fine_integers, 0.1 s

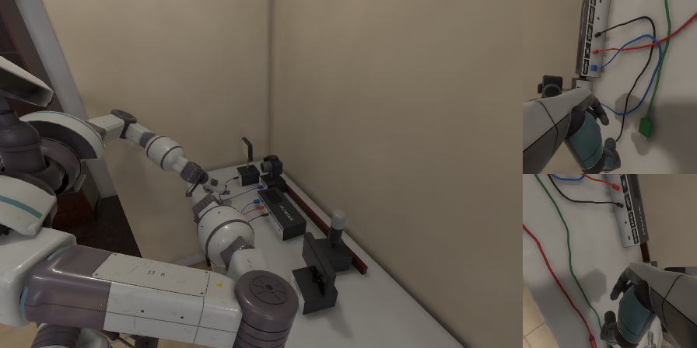R 491 -42 73, -7 -61 -79, 91 29 -30, 13, tips 24 35 134, 26 81 135, 9 54 93. L 499 472 57, 6 65 -75, -93 31 19, 17, tips 24 -32 133, 25 -84 135, 8 -54 92. Base. Camera 362 -608 805, 30 81 -51, 94 -35 -1
49086,-4198,7320,15062,22676,-8269,1282,2360,3469,13368,2588,8135,13505,866,5446,9299,49887,47190,5747,-14402,21517,7543,1654,2430,-3217,13295,2546,-8380,13523,800,-5442,9238,0,0,0

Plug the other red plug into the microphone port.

46729,-8276,5443,17083,20974,-6400,1279,2420,3413,13333,2589,8075,13539,865,5464,9343,47674,44906,4723,-16537,19637,6516,1651,2432,-3213,13287,2489,-8380,13569,797,-5441,9248,-6,-4,0
